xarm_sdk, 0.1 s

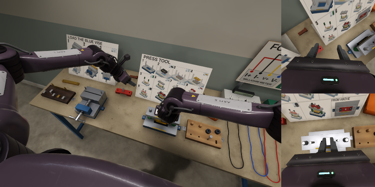R 498 5 987, 49 0 -87, 0 -100 0, 13. L 615 252 1042, 41 -35 -84, -64 -77 1, 63. Base. Camera 128 26 1618, 57 19 -80, 32 -95 0
right.set_servo_cartesian([498.3, 5.3, 987.0, -179.9, -29.7, 0.1])
right.set_gripper_position(102)
left.set_servo_cartesian([615.3, 251.7, 1042.2, 179.6, -32.7, -39.8])
left.set_gripper_position(486)
base.move(0.0, 0.0, 0.0)

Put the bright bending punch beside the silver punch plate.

right.set_servo_cartesian([497.8, 5.7, 981.5, -179.8, -29.6, 0.0])
right.set_gripper_position(0)
